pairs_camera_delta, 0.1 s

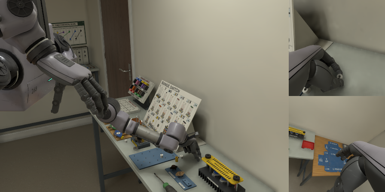R -153 30 646, 4 94 33, 99 0 -12, 96, tips 15 -12 123, 26 105 124, 5 106 125, -16 106 122, -40 102 103. L 261 298 1344, 42 90 15, -27 28 -92, 1, tips 14 -34 125, 21 -57 126, 5 -44 67, -12 -41 60, -27 -39 54. Base. Camera 752, -4 -94 -33

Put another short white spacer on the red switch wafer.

R: position x=+0 y=+0 z=+0 | L: position x=-1 y=-28 z=-10 rotation rx=+0.0 ry=+0.0 rz=-0.1 grip=-1 thumb thumb_x=+2 thumb_y=-8 thumb_z=-2 index index_x=-1 index_y=+8 index_z=-2 middle middle_x=+0 middle_y=+0 middle_z=-1 ring ring_x=+0 ring_y=+0 ring_z=+0 little little_x=+0 little_y=+0 little_z=+0 | base forward=+0 left=+0 turn_left=+0.0
